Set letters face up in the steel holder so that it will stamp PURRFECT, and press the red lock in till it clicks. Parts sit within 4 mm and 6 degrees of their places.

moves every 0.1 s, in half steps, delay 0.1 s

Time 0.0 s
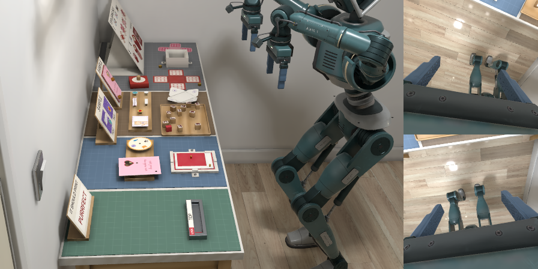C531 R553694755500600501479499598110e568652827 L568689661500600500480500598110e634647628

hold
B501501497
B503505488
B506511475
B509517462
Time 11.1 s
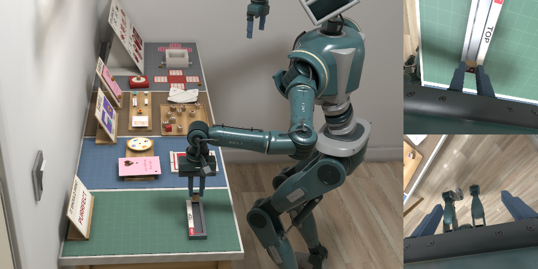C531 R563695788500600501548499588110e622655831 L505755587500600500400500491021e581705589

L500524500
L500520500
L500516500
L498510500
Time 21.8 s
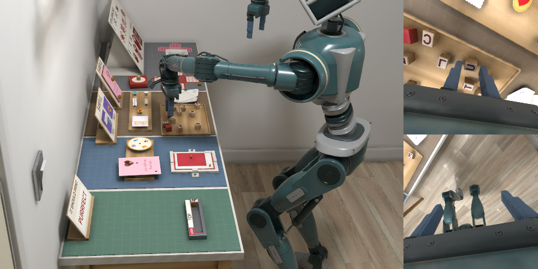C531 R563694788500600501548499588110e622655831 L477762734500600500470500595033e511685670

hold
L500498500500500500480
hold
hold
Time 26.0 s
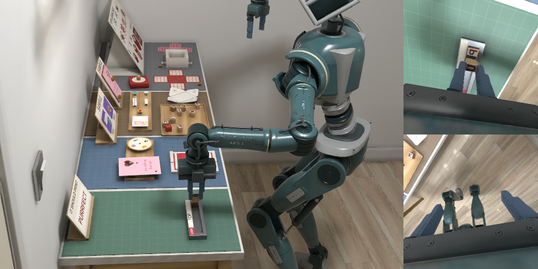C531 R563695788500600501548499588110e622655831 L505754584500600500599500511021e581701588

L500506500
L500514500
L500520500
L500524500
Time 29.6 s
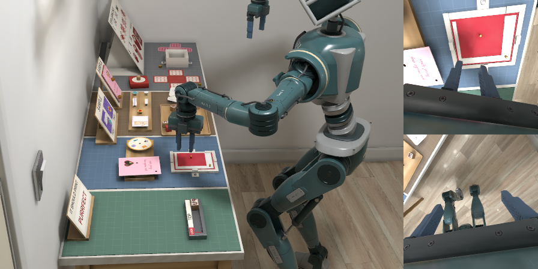C531 R563695788500600501548499588110e622655831 L495749647500600500597500475032e553690595

L482498611502518500500
L482498611502518500500
L482498609502518500500e427468573
L482500611500518500500
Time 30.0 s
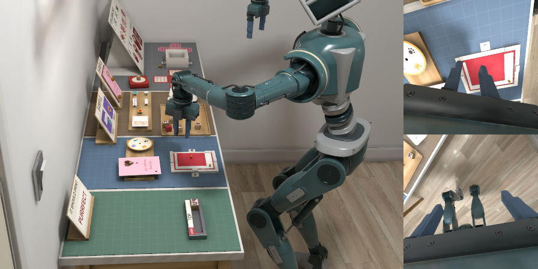C531 R563695788500600501548499588110e622655831 L491749670500600500593500463032e536684607

L480498608500518502500
L482500611502518500500
L482500609502518500500
L482500609500518500500e456486596
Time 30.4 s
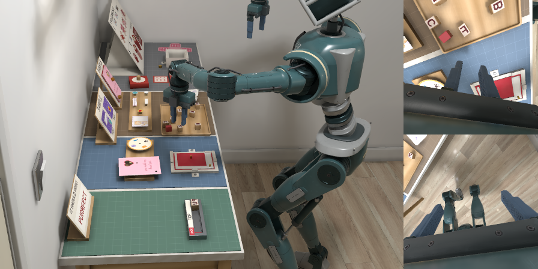C531 R563694788500600501548499588110e622655831 L487749693500600500587500451032e522679625

L482500611500518500500e461492603
L482500611502518502500e469496602
L482502609502518502500e477502602
L482504609500516500500e482510609
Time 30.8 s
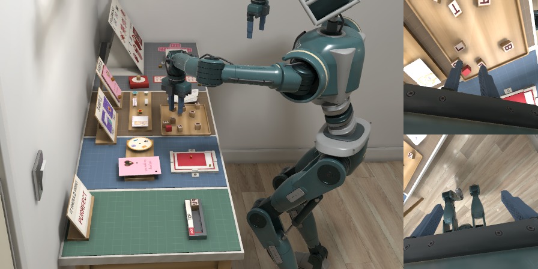C531 R563695788500600501548499588110e622655831 L484749716500600500580500440032e514677646

L482508609500514500500e490514610
L483514605502514500500e499516605
L485516589502512502500
L487512567500508502500
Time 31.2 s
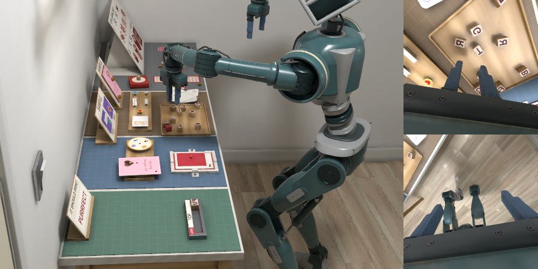C531 R563695788500600501548499588110e622655831 L481751738500600500573500432032e512680669

L493508541
L497504518
hold
L498500498502500500500
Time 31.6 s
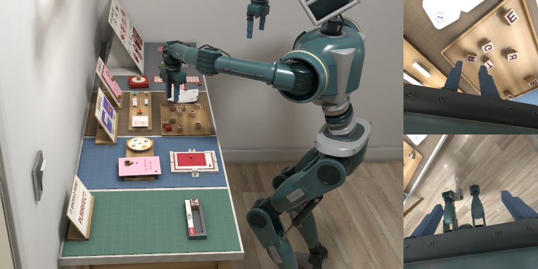C531 R563695788500600501548499588110e622655831 L480753746500600500572500430032e513683680

hold
hold
L500514500
L498530502
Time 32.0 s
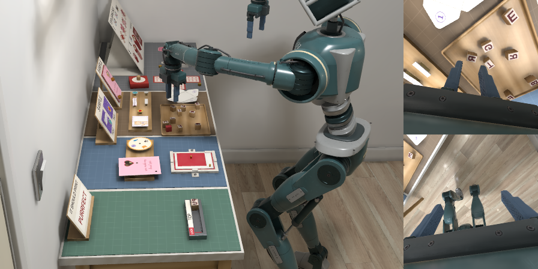C531 R563695788500600501548499588110e622655831 L479753746500600500572501430032e513683679

L498538502
L500536500
L502530500500502500500
L500524500
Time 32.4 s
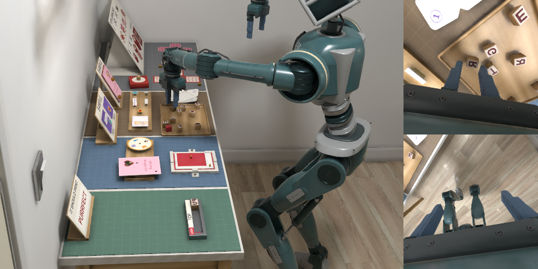C531 R563695788500600501548499588110e622655831 L479760746500600500572501430032e513687681

L500514500
hold
hold
L500500500500500500481
hold
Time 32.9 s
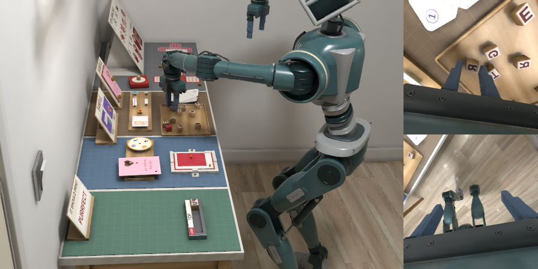C531 R563695788500600501548499588110e622655831 L479763746500600500571500430032e513689681

hold
hold
hold
hold
L500480500500500500490
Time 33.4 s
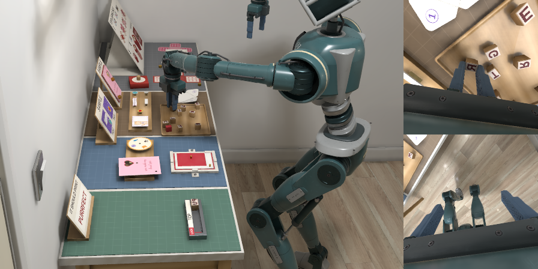C531 R563695788500600501548499588110e622655831 L479763746500600500571500430021e513689681

L501460496
L504440476500496500500e495456467
L508438451500492500500
L511450419500486500500
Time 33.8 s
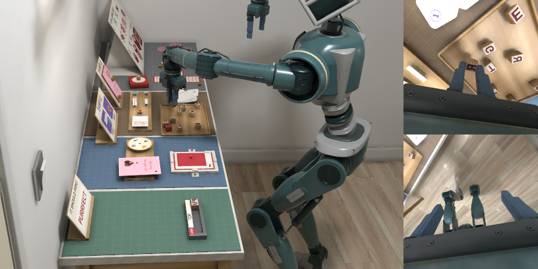C531 R563695788500600501548499588110e622655831 L480756744500600500572500430021e512684678

L517472395500482500500
L519488386498482498500
L519494384498482498500
L517498383498482500500e522490390
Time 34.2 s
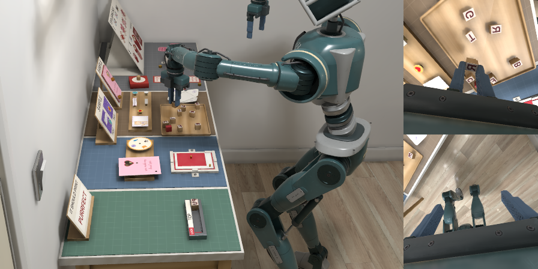C531 R563695788500600501548499588110e622655831 L483749725499600501579501439021e512678657

L519498384500482500500e530492393
L519500384500482498500
L519502384500482498500
L519502386498482500500
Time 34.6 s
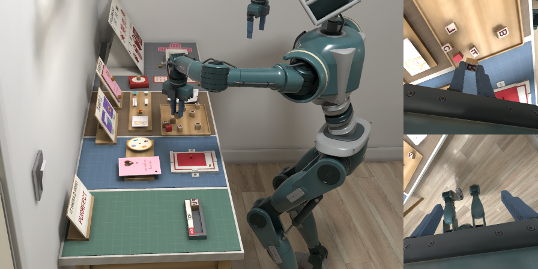C531 R563695788500600501548499588110e622655831 L486748700499600501586501450021e518677633

L519500386498482500500
L519500386498482500500
L519500384500482500500
L519500386500482500500
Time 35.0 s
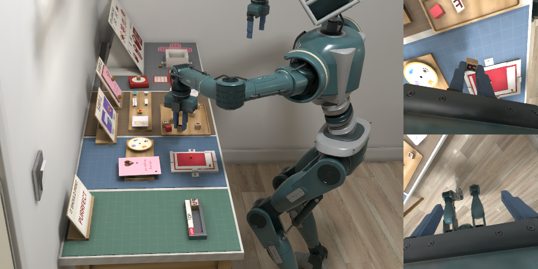C531 R563695788500600501548499588110e622655831 L490748676499600500592501461021e530681613

L517500385500482498500
L519500386498482498500
L519500384498482500500
L519500386498482500500e582538459
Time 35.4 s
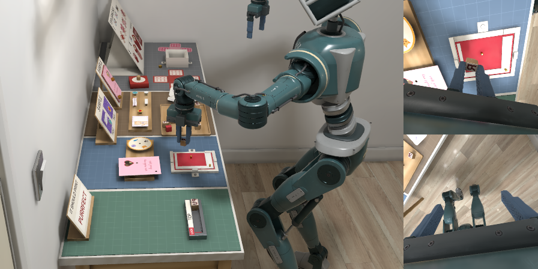C531 R563695788500600501548499588110e622655831 L494748652500600501596500474021e547688598

L517500385500482500500e579538466
L517502385500482500500e575538474
L519502384498480500500
L519500386498482500500
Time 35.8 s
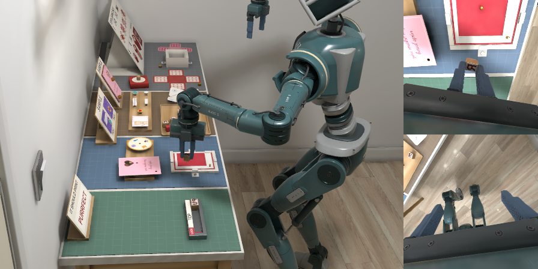C531 R563695788500600501548499588110e622655831 L498748628500600501599501487021e564696591

L519500386498482500500
L517506385500482500500e546518493
L517510385500484500500e539518496
L518518389498486500500e531510497
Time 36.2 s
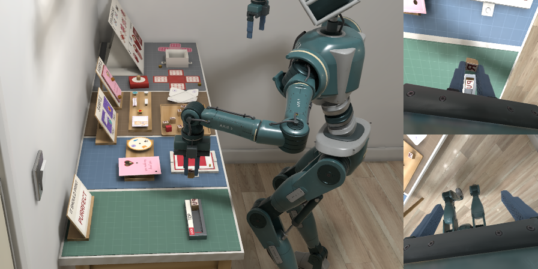C531 R563695788500600501548499588110e622655831 L501749604500600501600500500021e575700589

L517522397498486500500e525504498
L514522417498490500500e510506500
L508518440500494500500e506506501
L503512470e502502500
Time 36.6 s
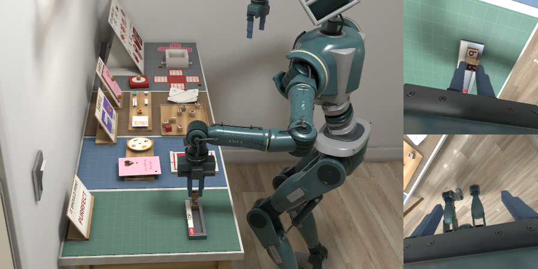C531 R563694788500600501548499588110e622655831 L505753583500600501600500509021e580702588

L502504490498498500500e502500500
Le500500500
hold
L500502500
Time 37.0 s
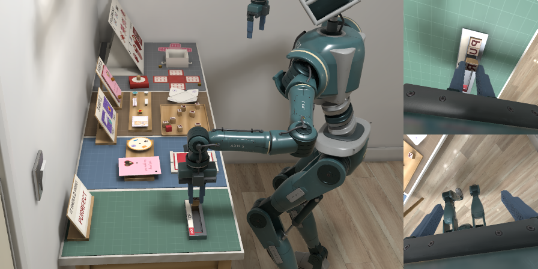C531 R563695788500600501548499588110e622655831 L505754579500600500599500511021e580702588

L500506502
L500514502
L500520500
L500524500
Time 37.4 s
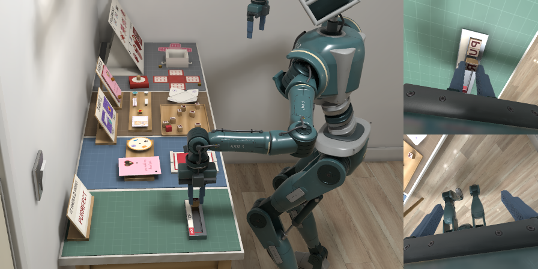C531 R563695788500600501548499588110e622655831 L505756579500600500599500511021e580702588

L500520500
L500516500
L498510500
L496506501
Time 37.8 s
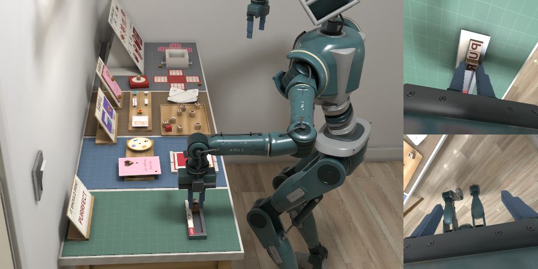C531 R563695788500600501548499588110e622655831 L505760579500600500599500511021e580702588

L496504501
L496506501
L497510504
L497512506
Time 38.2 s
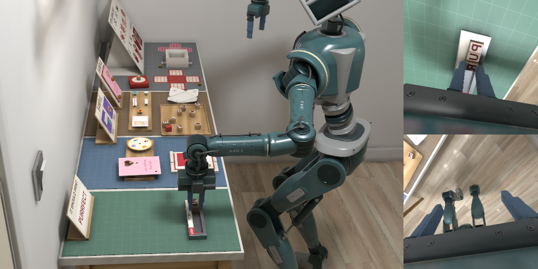C531 R563695788500600501548499588110e622655831 L505761579501600500599499511021e580702588

L497510504
L498504502502500502500
hold
hold
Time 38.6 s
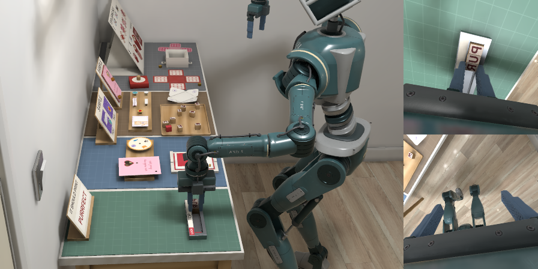C531 R563695788500600501548499588110e622655831 L505762580500600500599500511021e580702588

L498502502500500500512
hold
hold
hold
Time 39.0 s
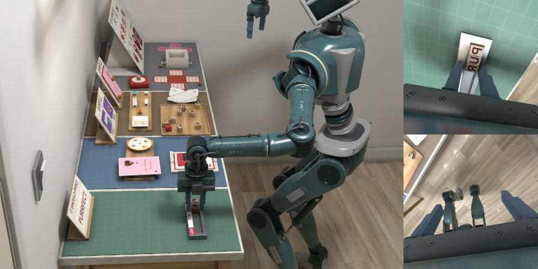C531 R563695788500600501548499588110e622655831 L505763580500600500599500511033e580702588

L500490500
L500472500
L499456520500502500500
L497450552500504500500
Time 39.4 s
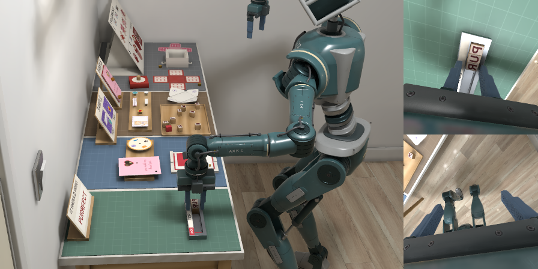C531 R563695788500600501548499588110e622655831 L505760580500600500599500511033e580702588

L496454583500506500500e502502500
L498466601500508500500e494502501
L496478611500508500500e486500502
L497488615500510500500e475492502
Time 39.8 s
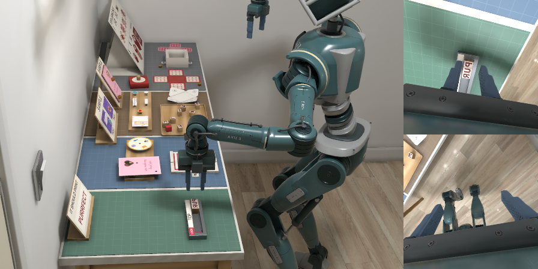C531 R563695788500600501548499588110e622655831 L504751595499600500600501507033e580702588

L495494617502510500500e465490504
L495498617502510500500e459488505
L495498617502508500500e450484508
L497500615500508498500e439478512
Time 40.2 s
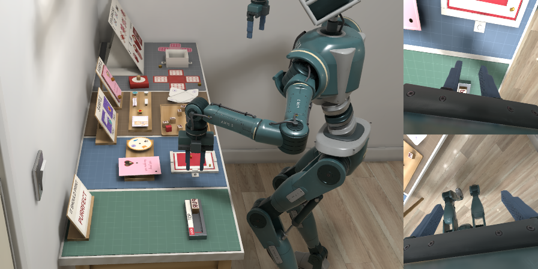C531 R563695788500600501548499588110e622655831 L504749619499600500600501500033e573700589

L495500615500508500500
L495500615502510500500
L497500615502510500500
L497500615502510500500
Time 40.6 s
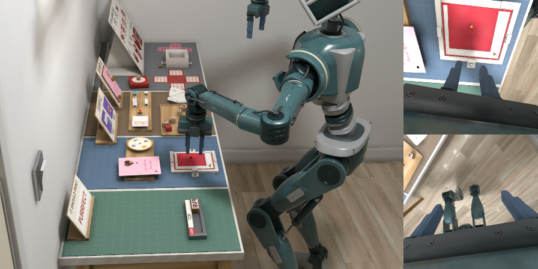C531 R563695788500600501548499588110e622655831 L503749643499600499600501494033e559694592

L495500615502508500500
L495500615500508500500
L495500615500510500500e413456571
L495500615502510500500e418458582
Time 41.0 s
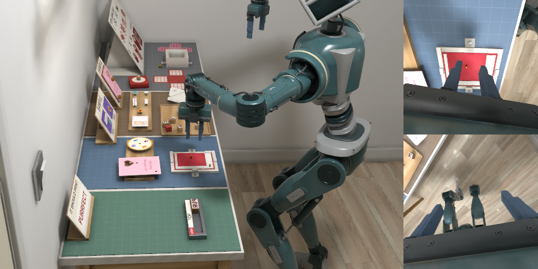C531 R563695788500600501548499588110e622655831 L502749667499600499599501488033e541686603

L495498615502508500500
L495500615502508500500
L495500615500510500500
L495500615500510500500e446480607
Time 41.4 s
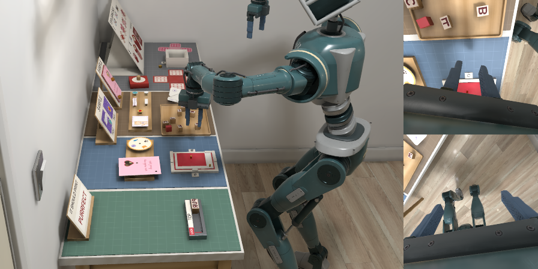C531 R563695788500600501548499588110e622655831 L502749691499600500598501481033e525678621

L495500617502508500500e456480606
L495504617502508500500
L496508613500508500500
L496512609500508500500
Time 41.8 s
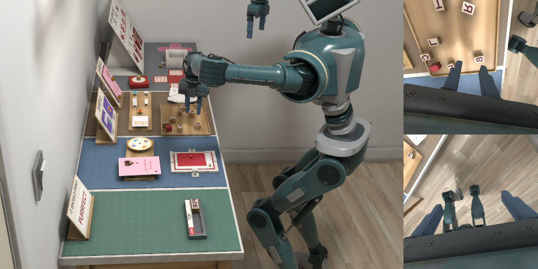C531 R563695788500600501548499588110e622655831 L501750715500600500597500475033e515675644

L497514595502506500500
L496514572
L497510544502502500500
L499504518
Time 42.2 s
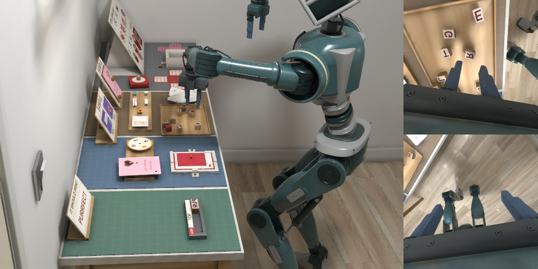C531 R563695788500600501548499588110e622655831 L500753735500600500596500471033e512677663

L499500504
hold
hold
L500514498
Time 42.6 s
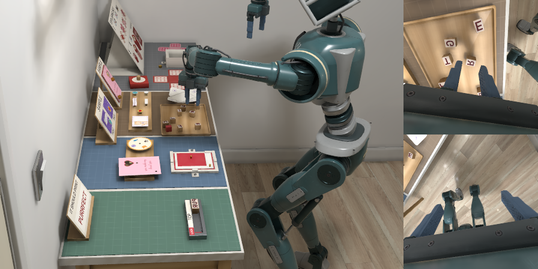C531 R563695788500600501548499588110e622655831 L500753737500600500596500471033e512678665

L500530498e499508506
L500538498
L500532500
L500528498
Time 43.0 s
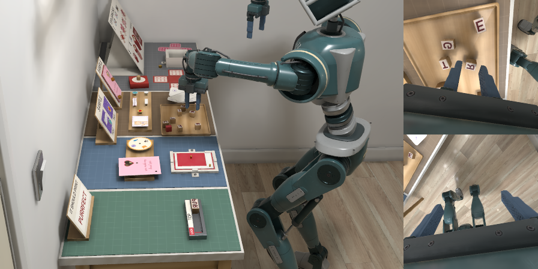C531 R563695788500600501548499588110e622655831 L500759737500600500596500471033e511679666

L500524500
L500516500
hold
hold
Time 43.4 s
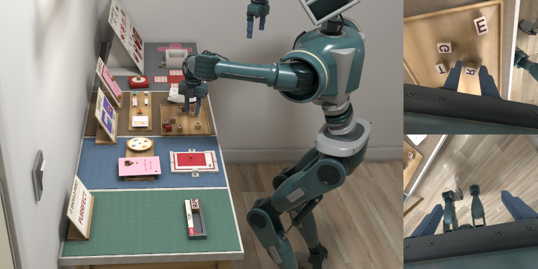C531 R563695788500600501548499588110e622655831 L500763737500600500596500471033e511682667

L500498500500500502480
hold
L500500500500500500500
hold
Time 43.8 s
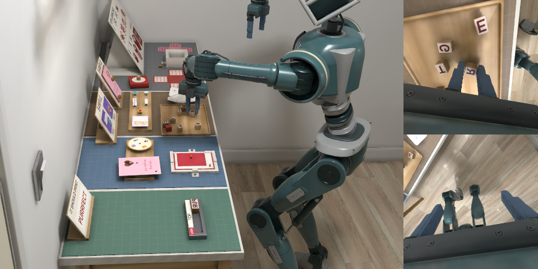C531 R563695788500600501548499588110e622655831 L500763737499600500596501471022e511682667

hold
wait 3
L500482500
L501462496500498500500
L501442480500486500500
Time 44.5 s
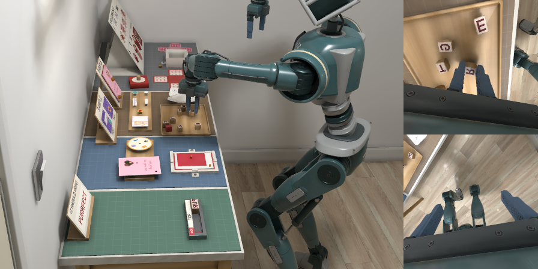C531 R563695788500600501548499588110e622655831 L500760737500600500596501471021e511682667

L503438456500472500500e506458450
L502452425500452500500
L504472401500434500500
L504488389500426498500
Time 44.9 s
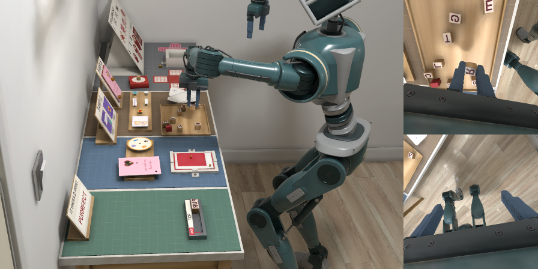C531 R563695788500600501548499588110e622655831 L501750726499600500600501496021e512674656

L504492387500426498500
L504498387498426498500e538500395
L504500387498426500500
L504500389498426500500
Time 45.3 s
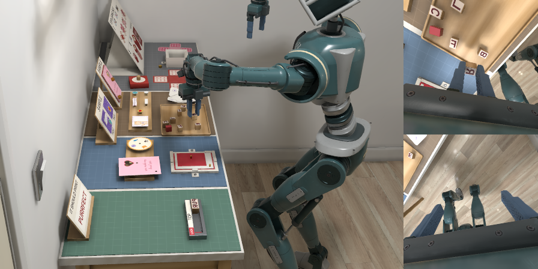C531 R563695788500600501548499588110e622655831 L501748702500600501588500548021e518674634

L504500387498428500500
L504500387500428500500
L504500387500426500500
L504500389500426500500
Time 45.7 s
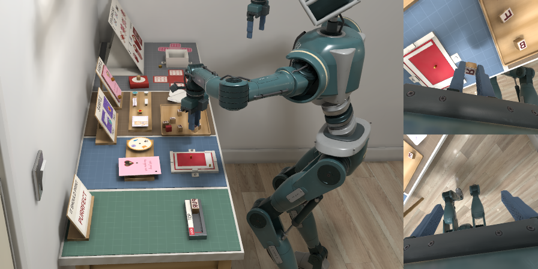C531 R563695788500600501548499588110e622655831 L502748679499600501552500586021e531680613

L504500389498426500500
L504502387498426500500
L504500387498428500500
L502500387500428500500e583546461
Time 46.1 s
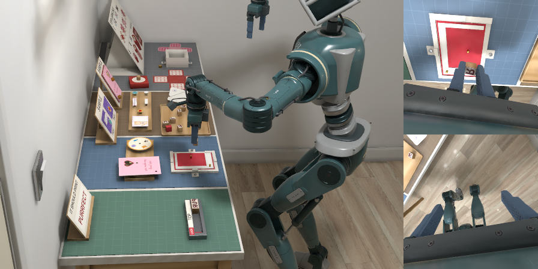C531 R563695788500600501548499588110e622655831 L503749655499600500501500600021e548689598

L504500387500426500500e580548471
L504502387498426500500e572546480
L504500387498428500500
L502500387500428500500
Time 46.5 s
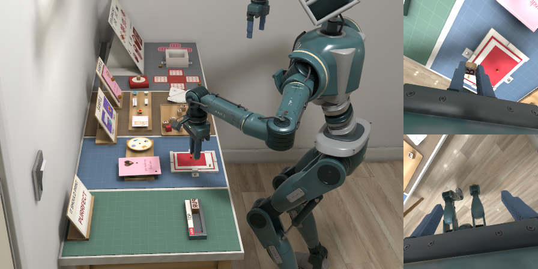C531 R563694788500600501548499588110e622655831 L504748632499600500450499587021e566699591

L504500387500426500500
L504502389498426500500e539520496
L504502389498428500500e531520499
L502506387498432500500e524514500
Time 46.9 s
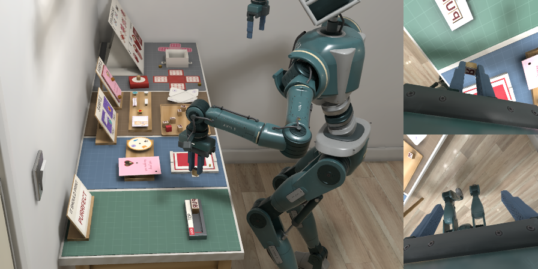C531 R563695788500600501548499588110e622655831 L505749608499600500413499549021e576704589

L502510387500434500500e516508501
L503518393500440500500e512504500
L502522401498448500500e504504501
L503522421498462500500
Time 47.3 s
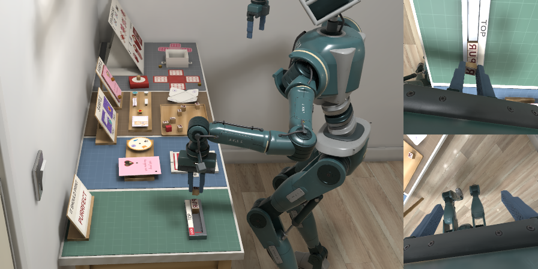C531 R563695788500600501548499588110e622655831 L505751586500600501400500505021e580706589

L501518445498474500500
L499510471
L500502490
L500500500500500502500
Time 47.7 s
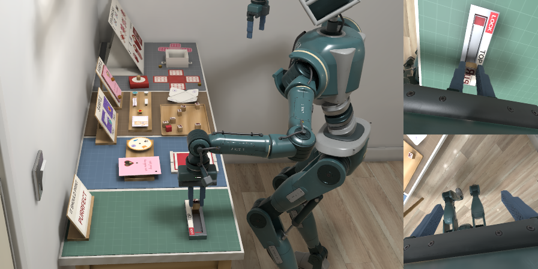C531 R563695788500600501548499588110e622655831 L506754575500600500401500489021e580706589

hold
L500500500500500500500
hold
L500506500
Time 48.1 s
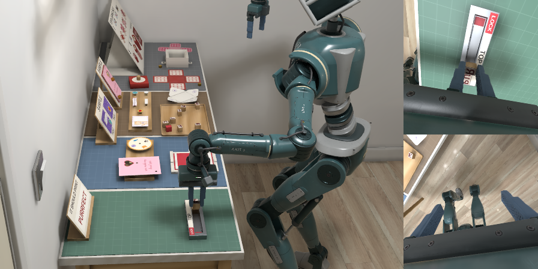C531 R563695788500600501548499588110e622655831 L506754575500600500401500489021e580706589

L500512500
L500518500
L500522500
L500522500
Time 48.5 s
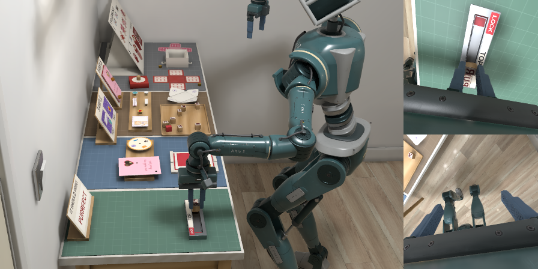C531 R563695788500600501548499588110e622655831 L506757575500600500401500489021e580706589

L498516500
L498510500
L496504499
L496506501
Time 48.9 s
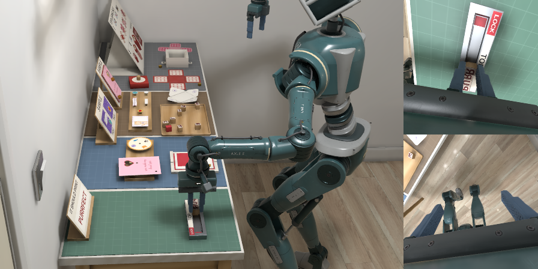C531 R563695788500600501548499588110e622655831 L505760575500600500401500489021e580707589

L496510501
L497516504
L497520504
L497520504
